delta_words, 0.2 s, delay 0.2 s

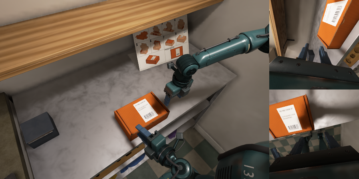R 197 577 403, 1 100 0, 83 -1 56, 70. L 44 596 254, -61 30 73, 17 95 -25, 36. Base. Camera 751, 3 79 62, 100 -4 0

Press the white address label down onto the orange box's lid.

done
